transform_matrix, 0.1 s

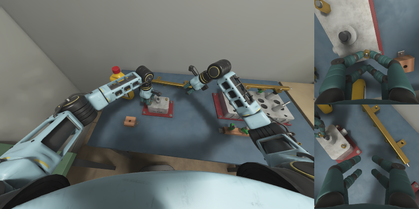R 549 -210 175, 35 30 -89, 65 -76 0, 23, tips 19 -20 131, 19 19 131, -19 19 131, -19 -19 131. L 528 34 89, 0 0 -100, -89 46 0, 8, tips 19 11 130, 19 -12 130, -19 -4 130, -19 5 130. Base. Head -3 56. Camera 127 -5 647, 56 -3 -83, -5 -100 0
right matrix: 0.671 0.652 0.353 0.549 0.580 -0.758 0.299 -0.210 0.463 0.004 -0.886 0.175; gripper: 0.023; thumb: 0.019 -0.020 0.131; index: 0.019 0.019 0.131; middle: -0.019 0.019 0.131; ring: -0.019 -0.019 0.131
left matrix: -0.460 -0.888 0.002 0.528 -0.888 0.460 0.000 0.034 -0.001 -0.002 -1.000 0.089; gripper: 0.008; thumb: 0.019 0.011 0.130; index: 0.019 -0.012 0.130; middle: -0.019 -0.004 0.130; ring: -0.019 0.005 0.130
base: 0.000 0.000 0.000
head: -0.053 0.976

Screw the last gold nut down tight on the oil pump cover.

right index: 0.019 0.018 0.130; ring: -0.019 -0.020 0.131
left matrix: -0.572 -0.820 0.000 0.529 -0.820 0.572 -0.008 0.032 0.007 -0.005 -1.000 0.091; gripper: 0.000; thumb: 0.018 -0.018 0.111; index: 0.021 0.030 0.096; middle: -0.019 0.036 0.093; ring: -0.019 -0.034 0.094
base: 0.000 0.000 -0.001
